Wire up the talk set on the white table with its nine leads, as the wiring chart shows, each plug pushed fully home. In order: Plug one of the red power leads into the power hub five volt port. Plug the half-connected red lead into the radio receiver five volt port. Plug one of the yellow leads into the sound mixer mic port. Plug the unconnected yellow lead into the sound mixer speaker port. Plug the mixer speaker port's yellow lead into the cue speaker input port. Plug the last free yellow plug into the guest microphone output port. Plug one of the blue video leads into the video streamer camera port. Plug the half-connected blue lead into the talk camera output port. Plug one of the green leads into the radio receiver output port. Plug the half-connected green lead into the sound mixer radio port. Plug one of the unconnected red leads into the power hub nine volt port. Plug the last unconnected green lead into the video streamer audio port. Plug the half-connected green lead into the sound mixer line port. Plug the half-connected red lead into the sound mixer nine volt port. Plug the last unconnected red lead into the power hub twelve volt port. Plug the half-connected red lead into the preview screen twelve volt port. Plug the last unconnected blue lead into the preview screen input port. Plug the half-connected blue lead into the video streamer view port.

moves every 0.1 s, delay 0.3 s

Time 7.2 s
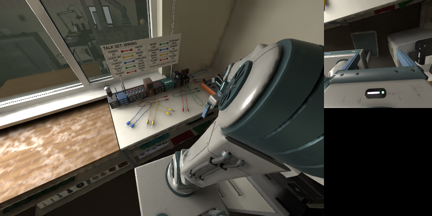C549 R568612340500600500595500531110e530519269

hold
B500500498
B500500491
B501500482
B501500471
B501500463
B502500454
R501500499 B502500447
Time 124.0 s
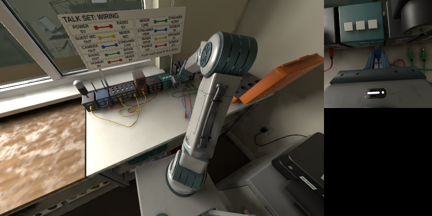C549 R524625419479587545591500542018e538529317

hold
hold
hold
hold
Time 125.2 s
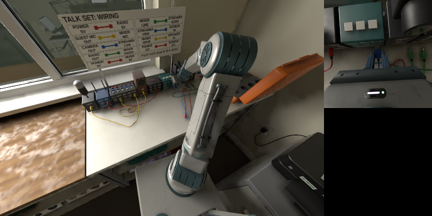C549 R524625419479587545591500542018e538529317

hold
hold
hold
hold
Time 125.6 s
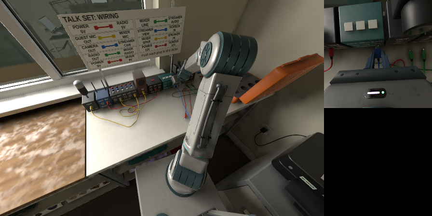C549 R524625419479587545591500542018e538529317

hold
hold
hold
hold
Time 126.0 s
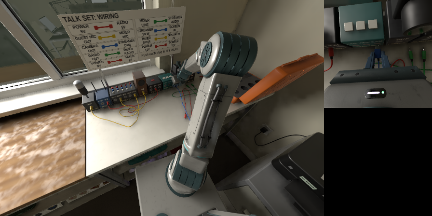C549 R524625419479587545591500542018e538529317

R500500501501500500500
R499499503
R498499505
R498500506
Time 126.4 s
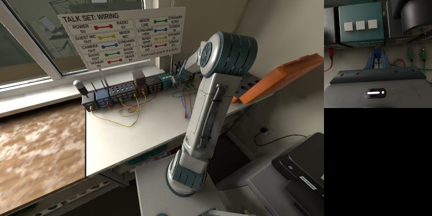C549 R524625419479587545591500542018e538529317

R498500506
R497500505
R497499506
R496499507
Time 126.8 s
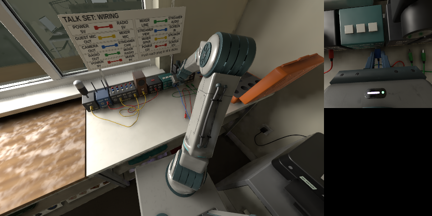C549 R524625420479587545591500542018e538529318

R496499508
R496500509
hold
R499500503
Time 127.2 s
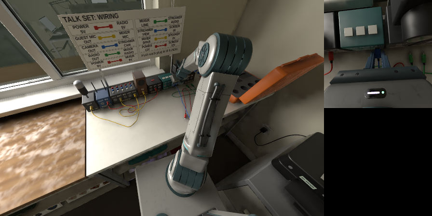C549 R523625422479587544591500542018e537530320

R499500501
hold
R499499501501500500500
hold
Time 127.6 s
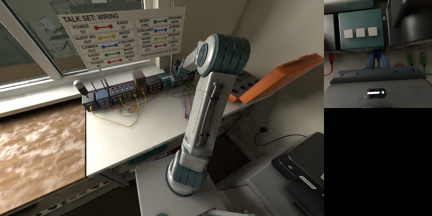C549 R523625423479587544591500542018e537531321

hold
hold
hold
hold
